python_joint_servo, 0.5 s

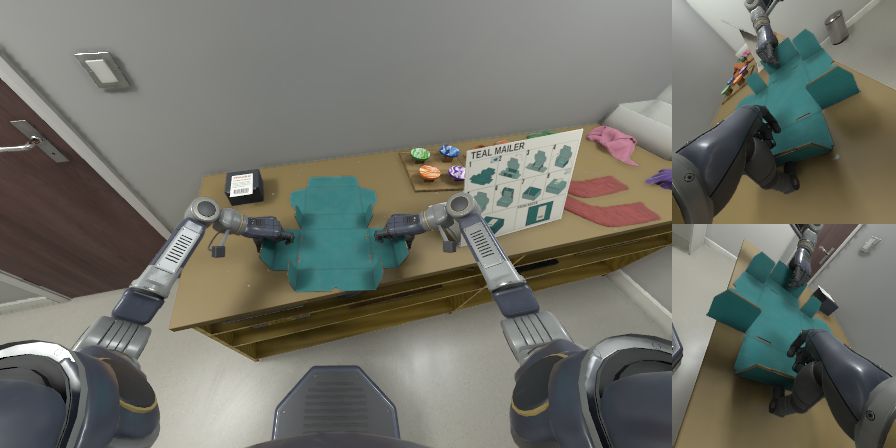R joints 50 44 -61 72 84 -81 -74, 504 -174 821, 3 19 -98, 18 96 19, 30, tips 16 15 107, 16 77 108, 6 44 74, -10 40 66, -21 39 60. L joints 55 47 -71 75 89 -75 -72, 497 174 822, 4 -19 -98, -21 96 -20, 32, tips 17 -14 107, 16 -78 107, 6 -44 74, -10 -40 66, -21 -39 59. Torso joints 562. Base. Head -1 51. Camera 110 -1 1417, 63 -1 -78, -1 -100 0
right.servo_j([0.874, 0.763, -1.072, 1.265, 1.459, -1.406, -1.287])
right.gripper.move(0.030)
right.move_thumb(0.016, 0.015, 0.107)
right.move_index(0.016, 0.077, 0.108)
right.move_middle(0.006, 0.044, 0.074)
right.move_ring(-0.010, 0.040, 0.066)
right.move_little(-0.021, 0.039, 0.060)
left.servo_j([0.960, 0.822, -1.240, 1.309, 1.558, -1.310, -1.250])
left.gripper.move(0.032)
left.move_thumb(0.017, -0.014, 0.107)
left.move_index(0.016, -0.078, 0.107)
left.move_middle(0.006, -0.044, 0.074)
left.move_ring(-0.010, -0.040, 0.066)
left.move_little(-0.021, -0.039, 0.059)
torso.move(0.562)
base.move(0.000, 0.000, 0.000)
head.move(-0.009, 0.888)

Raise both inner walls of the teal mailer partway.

right.servo_j([0.852, 0.792, -1.068, 1.295, 1.451, -1.431, -1.245])
right.gripper.move(0.029)
right.move_thumb(0.015, 0.016, 0.106)
right.move_index(0.016, 0.077, 0.107)
right.move_ring(-0.010, 0.040, 0.065)
right.move_little(-0.021, 0.039, 0.059)
left.servo_j([0.937, 0.851, -1.233, 1.341, 1.547, -1.331, -1.202])
left.gripper.move(0.029)
left.move_thumb(0.016, -0.016, 0.106)
left.move_middle(0.006, -0.044, 0.075)
left.move_ring(-0.010, -0.040, 0.065)
left.move_little(-0.021, -0.039, 0.060)
